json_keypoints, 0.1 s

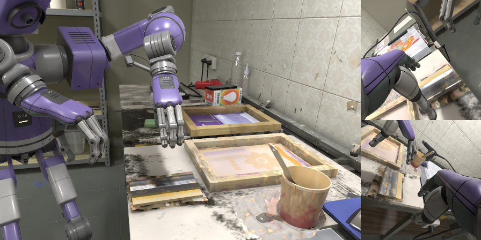R 512 41 145, 13 12 -98, 70 69 18, 41, tips 16 18 125, 21 75 126, 4 75 125, -12 76 122. L 504 234 142, 1 0 -100, -92 40 -1, 96, tips 15 14 122, 21 -107 124, 4 -108 125, -13 -108 121. Camera 986 -98 387, -73 59 -34, 62 79 3
{"right": {"points": [496.2, 26.4, 263.3, 490.5, 19.9, 139.7, 533.4, 62.5, 150.8], "thumb": [15.6, 18.5, 124.8], "index": [21.0, 75.1, 125.7], "middle": [4.1, 74.8, 125.3], "ring": [-12.4, 75.6, 121.8]}, "left": {"points": [502.4, 233.8, 261.7, 450.4, 257.2, 141.2, 556.6, 210.6, 142.2], "thumb": [15.1, 13.9, 122.0], "index": [21.0, -107.3, 123.6], "middle": [3.7, -107.6, 124.8], "ring": [-12.7, -108.1, 121.0]}}

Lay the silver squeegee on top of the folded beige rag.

{"right": {"points": [496.4, 26.4, 263.2, 490.9, 19.9, 139.6, 533.7, 62.4, 150.7], "thumb": [15.4, 18.2, 124.8], "index": [21.0, 75.3, 125.7], "middle": [4.1, 75.0, 125.4], "ring": [-12.4, 75.5, 121.7]}, "left": {"points": [488.1, 239.4, 285.9, 435.3, 263.1, 165.8, 541.6, 216.5, 165.9], "thumb": [15.2, 14.2, 121.8], "index": [21.0, -108.2, 123.0], "middle": [3.7, -108.2, 125.1], "ring": [-12.6, -107.7, 120.8]}}
